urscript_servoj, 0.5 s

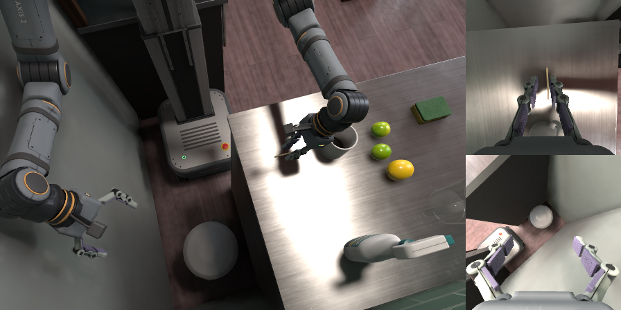R joints 17 16 98 36 -96 141, 557 -224 1058, 28 32 -90, 72 -69 -2, 106. L joints 6 20 95 43 -99 93, 459 234 967, 1 -38 -93, -100 3 -3, 22. Torso joints 897. Camera 664 8 1723, -30 9 -95, 27 96 0
servoj([0.3046, 0.2877, 1.7049, 0.6207, -1.6764, 2.4622]) # right
rq_move(0) # right
servoj([0.1108, 0.3543, 1.6577, 0.7524, -1.7206, 1.6281]) # left
rq_move(203) # left
set_torso([0.897])

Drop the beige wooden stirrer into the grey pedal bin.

servoj([0.3048, 0.2881, 1.7041, 0.6224, -1.6757, 2.4620]) # right
servoj([0.0955, 0.2328, 1.6706, 0.5016, -1.7639, 1.5621]) # left
